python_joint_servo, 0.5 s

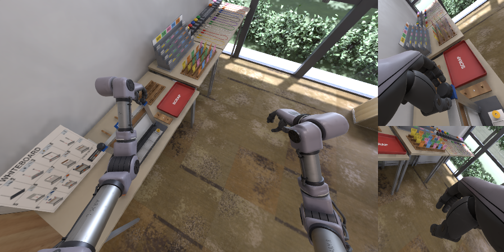R joints 14 39 121 36 -92 19, 501 -399 347, 0 0 -100, 100 0 0, 33, tips 15 23 124, 23 70 125, 5 71 125, -11 40 66, -27 37 59. L joints 44 4 78 15 -87 -17, 677 264 319, -1 0 -100, -95 32 1, 33, tips 15 -23 124, 23 -71 125, 5 -70 125, -12 -41 56, -27 -39 52. Torso joints 532. Base. Head 0 63. Camera 223 0 885, 45 0 -89, 0 -100 0
right.servo_j([0.239, 0.685, 2.116, 0.621, -1.601, 0.334])
right.gripper.move(0.033)
right.move_thumb(0.015, 0.023, 0.124)
right.move_index(0.023, 0.070, 0.125)
right.move_middle(0.005, 0.071, 0.125)
right.move_ring(-0.011, 0.040, 0.066)
right.move_little(-0.027, 0.037, 0.059)
left.servo_j([0.769, 0.064, 1.358, 0.261, -1.517, -0.290])
left.gripper.move(0.033)
left.move_thumb(0.015, -0.023, 0.124)
left.move_index(0.023, -0.071, 0.125)
left.move_middle(0.005, -0.070, 0.125)
left.move_ring(-0.012, -0.041, 0.056)
left.move_little(-0.027, -0.039, 0.052)
torso.move(0.532)
base.move(0.000, 0.000, 0.000)
head.move(0.000, 1.100)

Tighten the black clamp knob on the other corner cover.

right.servo_j([0.240, 0.683, 2.116, 0.620, -1.601, 0.333])
right.move_thumb(0.015, 0.022, 0.124)
right.move_index(0.023, 0.071, 0.125)
right.move_little(-0.027, 0.038, 0.059)
left.servo_j([0.793, -0.156, 1.169, -0.579, -1.502, 0.750])
left.gripper.move(0.030)
left.move_thumb(0.015, -0.024, 0.124)
left.move_index(0.023, -0.069, 0.125)
left.move_ring(-0.012, -0.040, 0.066)
left.move_little(-0.027, -0.038, 0.059)
